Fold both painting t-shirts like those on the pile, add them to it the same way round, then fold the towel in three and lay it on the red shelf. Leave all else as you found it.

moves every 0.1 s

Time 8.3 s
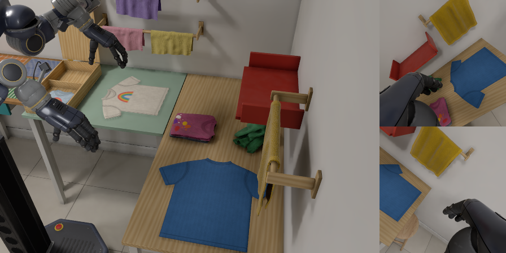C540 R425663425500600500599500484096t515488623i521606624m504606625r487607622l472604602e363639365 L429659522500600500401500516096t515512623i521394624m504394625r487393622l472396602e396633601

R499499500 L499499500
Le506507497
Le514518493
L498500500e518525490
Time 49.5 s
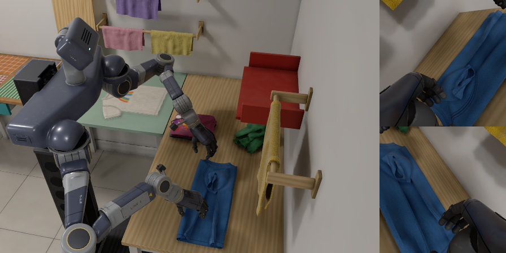C540 R503770446500600500596500527046t515516624i521577625m504577625r487577621l473579610e427716379 L516770521499600501417499555046t515484625i521423625m504423626r488423621l473421609e470713612

L513502482502495503500
L514502481502495504500
L513503482502495504500
L512504483502494503500
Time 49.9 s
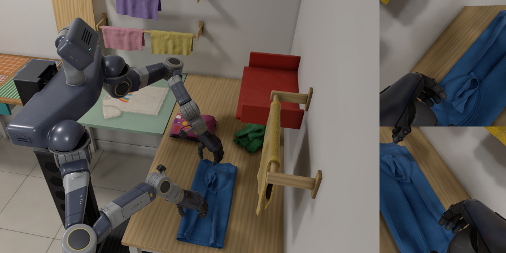C540 R503771446500600500596500527046t515516624i521577625m504577625r487577621l473579610e427716379 L522771513493600504413492548046t515484625i521423625m504423626r488423621l473421609e480713602

L511504483502494503500
L510505484502495504500
L510506485501495504500
L509506486502494503500
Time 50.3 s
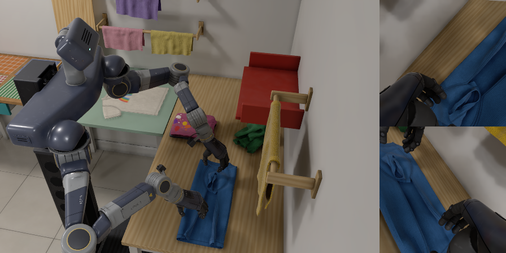C540 R503771446500600500596500527046t515516624i521577625m504577625r487577621l473579610e427716379 L527774506486599505410485540046t515484625i521423625m504423626r488423621l473421609e488714592

L508507488502494504500
L506508489502494504500
L505509490502494504500e509500481
L504510491502495504500e508501481
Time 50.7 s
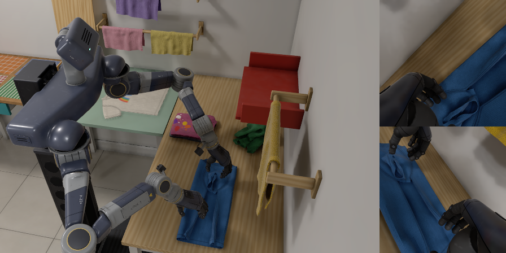C540 R503771446500600500596500527046t515516624i521577625m504577625r487577621l473579610e427716379 L529778501479597507408478531046t515484625i521423625m504423626r488423621l473421609e492715583

L503513492501496504500e506504483
L502516492501496503500
L502516494501496503500
L501514495501497504500
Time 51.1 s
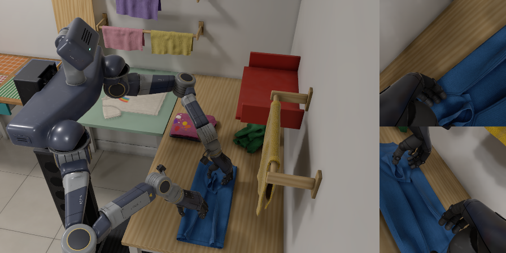C540 R503771446500600500596500527046t515516624i521577625m504577625r487577621l473579610e427716379 L530785498473596508407472525046t515484625i521423625m504423626r488423621l473421609e494717576

L498511497501497504500
L493507500
L489503502
L486501503
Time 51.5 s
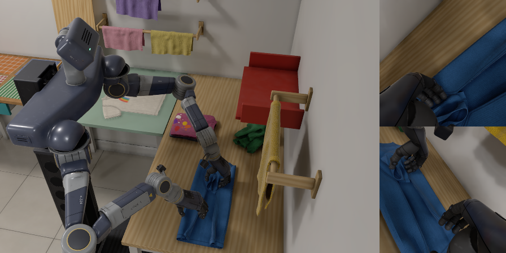C540 R503771446500600500596500527046t515516624i521577625m504577625r487577621l473579610e427716379 L527788497470595508408469523046t515484625i521423625m504423626r488422621l473421609e494719574

L485500504
L485500504
L485500503e499499504
L485500502e499498504
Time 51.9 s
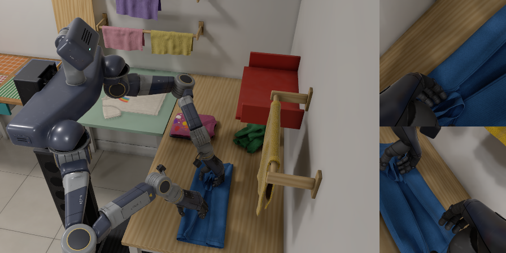C540 R503771446500600500596500527046t515516624i521577625m504577625r487577621l473579610e427716379 L521788499470595508408469523046t515484625i521423625m504423626r488422621l473421609e493720577

L485499503
L485500503
R499500501 L485500503
L486500504
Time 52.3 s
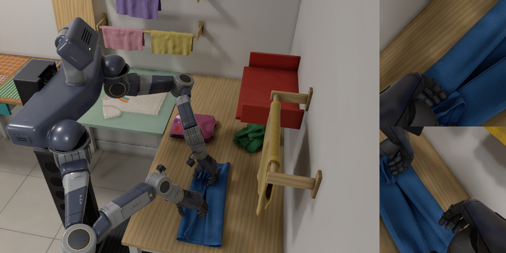C540 R503771446500600500596500527046t515516624i521577625m504577625r487577621l473579610e427716379 L515788500470595508408469523046t515484625i521423625m504423626r488422621l473421609e492720579

L487500504
L487499503
L488499503
L490500503e500497503
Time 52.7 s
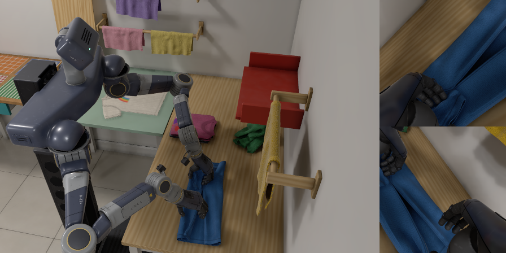C540 R503771446500600500596500527046t515516624i521577625m504577625r487577621l473579610e427716379 L509788501470595508408469523046t515484625i521423625m504423626r488422621l473421609e491721581

L491500503e500498502
L492499503
L492498503500501500500
L492497503499503498500
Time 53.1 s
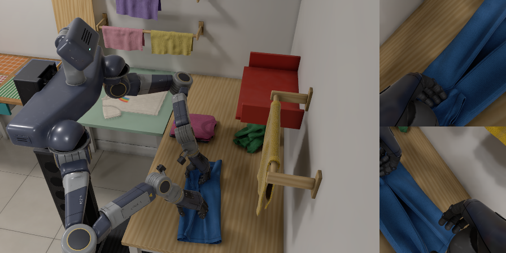C540 R503771446500600500596500527046t515516624i521577625m504577625r487577621l473579610e427716379 L506788502471595508408470524046t515484625i521423625m504423626r488422621l473421609e491721583

L493494504499505497500
L495490507499506497500
L496487508499506497500
L496485509499506497500
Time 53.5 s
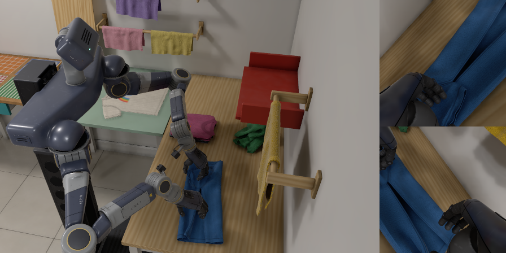C540 R503771446500600500596500527046t515516624i521577625m504577625r487577621l473579610e427716379 L504783505476597509409475533046t515484625i521423625m504423626r488422621l473421609e489719588

L496483509499506497500
L496482509499506497500e495488514
L497487507499504497500e496490511
L498494503
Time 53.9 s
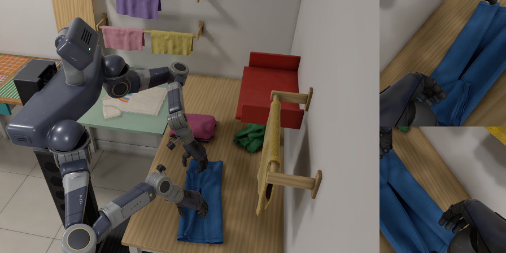C540 R503771446500600500596500527046t515516624i521577625m504577625r487577621l473579610e427716379 L504777508481598509411479540046t515484625i521423625m504423626r488422621l473421609e487715593

hold
hold
hold
L503500506499502499500t500508500i500492500m500492500r500492500l500492500
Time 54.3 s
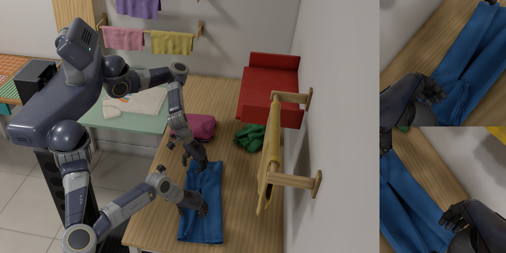C540 R503771446500600500596500527046t515516624i521577625m504577625r487577621l473579610e427716379 L504777508481598509411479540046t515484625i521423625m504423626r488422621l473420609e487714593

L506500511498504497500t500510500i500490500m500490500r500490500
L507501514497505495500
L507503515496506494500r500496500
L508505516496507494500
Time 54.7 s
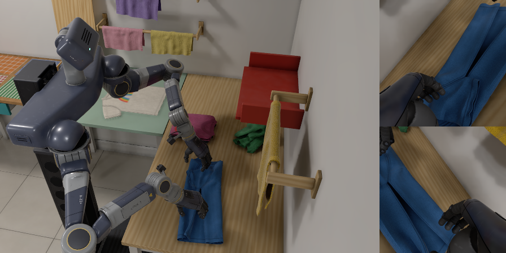C540 R503771446500600500596500527046t515516624i521577625m504577625r487577621l473579610e427716379 L508778514489599505413488548065t515493625i521413625m504413626r488412622l473413609e481715601

L509507516496507494500m500499500e480500521
L508509514496508493500
L507510512495508492500
L505511509496507493500
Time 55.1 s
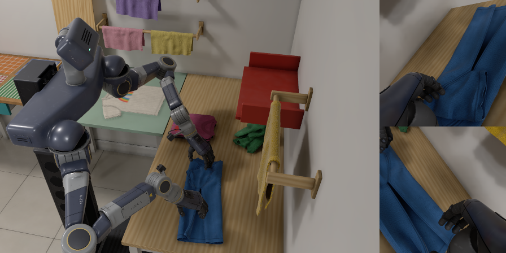C540 R503771446500600500596500527046t515516624i521577625m504577625r487577621l473579610e427717379 L512782520500600499419501559066t515494625i521413625m504413626r488412622l473413609e471716610

L504511506497505495500
L503512503497503497500
L502514502498502498500
L500513501499502498500
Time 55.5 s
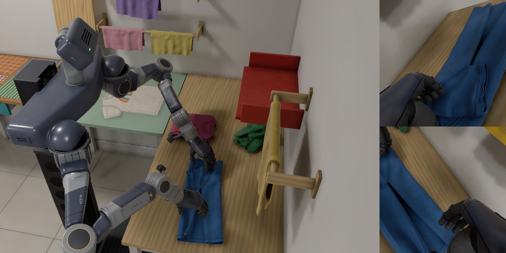C540 R503771446500600500596500527046t515516624i521577625m504577625r487577621l473579610e427717379 L514788521504600496422506563066t515494625i521413625m504413626r488412622l473413609e466720612

L500511501499501498500
L499506501
hold
L499500500
hold
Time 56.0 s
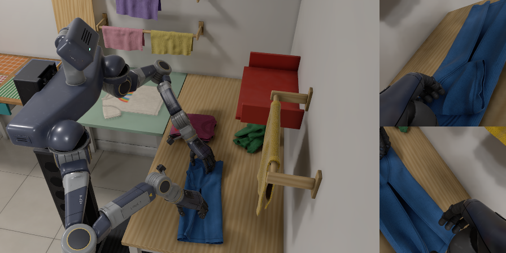C540 R503771446500600500596500527046t515516624i521577625m504577625r487577621l473579610e427717379 L514791521506600495423508563066t515494625i521413625m504413626r488412622l473413609e465723613

hold
hold
L500499500
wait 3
L501499500500499500500t500509500i500491500m500491500r500491500l500490497
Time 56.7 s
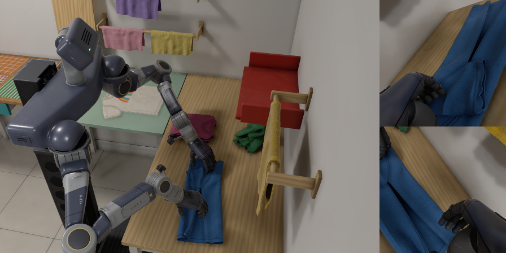C540 R503771446500600500596500527046t515516624i521577625m504577625r487577621l473579610e427717379 L514791521506600495423507563067t515494625i521413625m504412626r488412622l473412609e465723612

L502499500500497500500t500517499i500484500m500483500r500484500l499484494
L502500500500497500500t500517498m500483499l499486494
L502500500500497500500t500511498i500493499r500492500
L503500500500497500500t500506498i500496499m500496500r500495500l500497498
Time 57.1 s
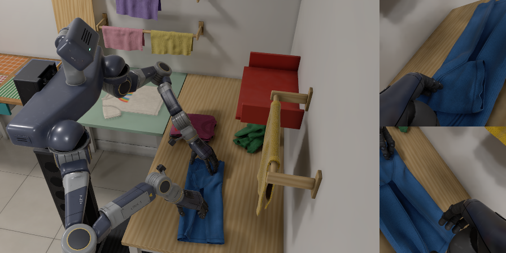C540 R503771446500600500596500527046t515516624i521577625m504577625r487577621l473579610e427717379 L516791521506600495420507559096t515512623i521397625m504394625r488396622l472396603e465725612

L503499499500497500500
L502499499500496500500t500501500
L502500499500496500500t500499501
L502500500500497500500
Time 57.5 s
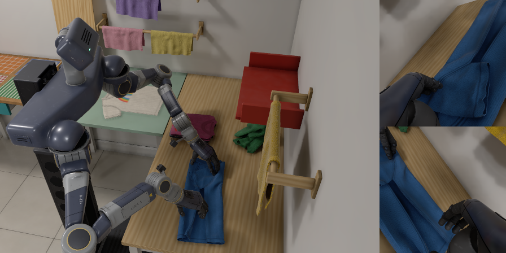C540 R503771446500600500596500527046t515516624i521577625m504577625r487577621l473579610e427717379 L517791521506600496417507555096t515514622i521396625m504394626r487393622l472398604e465727610

L502499500501497500500
L502499499501497500500
L503500499500497500500
L503500500500496500500e503501497
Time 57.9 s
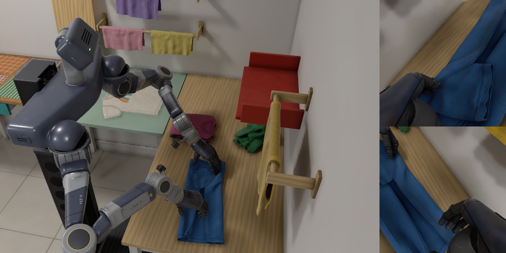C540 R503771446500600500596500527046t515516624i521577625m504577625r487577621l473579610e427717379 L518791520505600496414506551096t515513623i521396625m504394626r487393622l472398604e466729609

L502499500500496500500
hold
hold
hold
R498499500500497500500t500503500i500498500m500499500r500496500l500497500 L499493500t500488502i500508501m500508500r500509500l500508504
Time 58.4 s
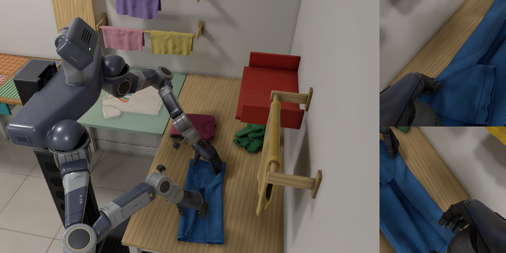C540 R503771446500600500596500527046t515516624i521577625m504577625r487577621l473579610e427716379 L519791520505600497413506548096t515513623i521396625m504394626r487393622l472398604e466729608

R498499499500493500500t501514498i500493499m500496499 L499487500t500484502i500512501m500512500r500512500l500511505
R498499497500491499500t500504500i500498500m500499500r500497500 L499485499m500511500r500511500l500511504
R497499497501491499500t501514498i500493499m500495499 L499485498i500505498m500511499r500511500l500511502
R497500498501490500500t499496501i500500501m500498500 L499487497500502500500i500506499m500512500r500511500l500513501
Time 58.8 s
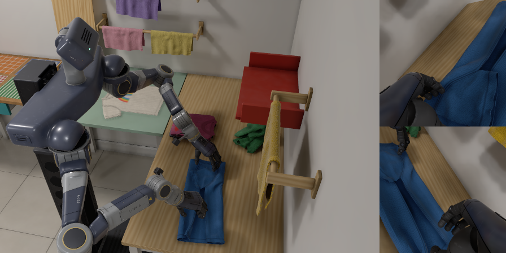C540 R503771445500600500592500539033t516525623i521572625m504574625r487573621l473576610e424714378 L519785520505600497413506548073t515496626i521409626m504407625r488407622l472412609e468726609

R497500497500490500500m500499500 L499489496501505500500t500498498i500510500m500512500r500511500l500513500
R496500496500489500500e496489497 L500490492501508501500t500492499i500512500m500512500r500511500l500505500
R495501495500488500500i500501500 L502490488501509501500t500490500i500511500m500512500r500512500l500503500
R494502493500487500500 L503490481501510501500t500489500i500506500m500505500r500505500e520483489
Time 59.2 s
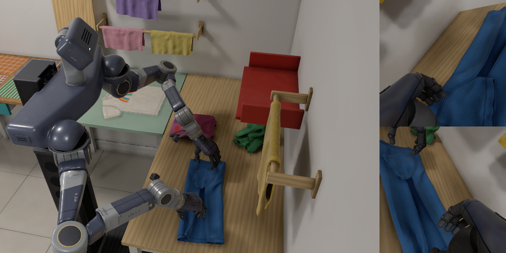C540 R501771444500600500584500554036t515522624i521572626m504573625r487573621l473576610e422710376 L519780516504600498418505557052t515490624i521422626m504423625r488422622l472423609e472720608

R493502492500486500500 L503490476501511501500t500490500i500505500m500504500r500505500l500502500e523483485
R492503491500485499500 L505490469500512500500t500489499i500507499m500503499e525485479
R492503491501484499500 L506490464500513500500t500499500i500503500m500502500
R492504491501484500500 L506491460501513501500t500496500i500504500m500502500
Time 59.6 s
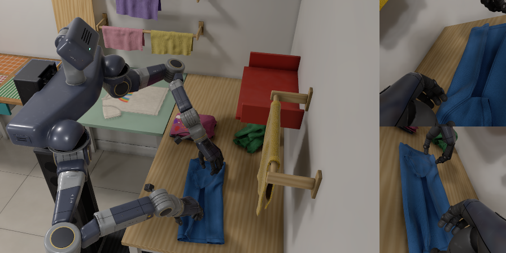C540 R498772440501600501570499572037t515521624i521573626m504573625r487573621l473576610e418712376 L522776503503600498430503572035t515478624i521429625m504428625r488427622l472425609e483713599

R492505491500483500500 L507492457501514501500t500501500i500498500m500500501
R493505493500482500500 L507494455501514501500
R495505495500482499500 L506496456501514501500m500499500e521494460
R497506497500485499500 L504497458501513501500e517497460
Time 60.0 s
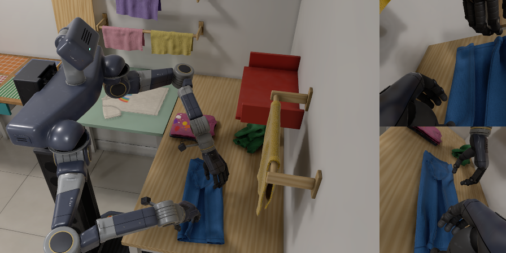C540 R496775436501600502548498587037t515521624i521573626m504573625r487573621l473576610e417717377 L525774483500600500447500585037t515479624i521427625m504427626r488427622l472425609e494710581

R498505499500488500500 L503499459500513500500e513502461
R499505500500491500500 L503502459500512500500e510505460
R499506500500494500500 L503504459501511500500e507508458
R499506501500495500500 L502506460501511500500e504510457
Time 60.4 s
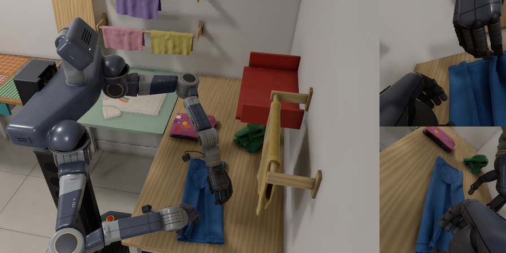C540 R496778436501600502535498594037t515521624i521573626m504573625r487573621l473576610e419719378 L526774464499600502464498593038t515479624i521427625m504427625r488427622l472425609e499711563

R499507501500494500500 L502508461501510500500e501510456
R500507501501495500500 L502509464501510500500e498509457
R500507500500495500500 L502509467500510499500e496509459
R499507501500495499500 L501509471500508499500
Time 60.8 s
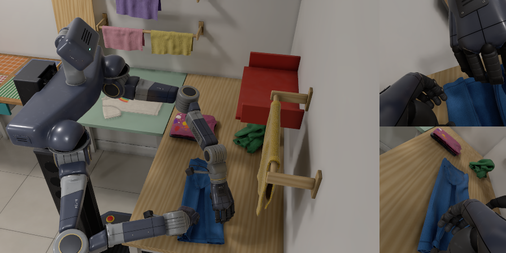C540 R496781436500600503527497596037t515521624i521573626m504573625r487573621l473576610e421722379 L528778447499600504479496598038t515479624i521427625m504427625r488427622l472425609e498715544

R499507501500496499500 L499510476501508500500
R499507501500497500500 L499510480501508500500
R499507501500497500500 L499510483500507500500
R499508501500497500500e505502502 L498511486500505500500
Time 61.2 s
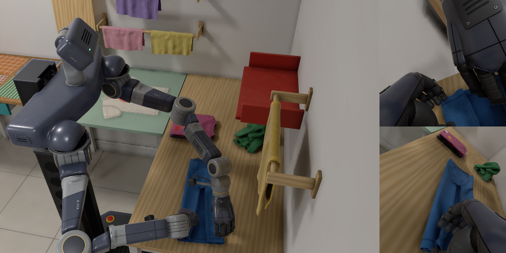C540 R496785435501600504522496597037t515521624i521573626m504573625r487573621l473576610e422724380 L527783437499600505491495599038t515479624i521427625m504427625r488427622l472425609e494719529

R499510501500498500500e504503502 L497512489500503499500
R500512501e503506503 L497514492500501499500
R499513501501500500500e502507503 L498516494
R499508501e501505502 L499510497500500500500
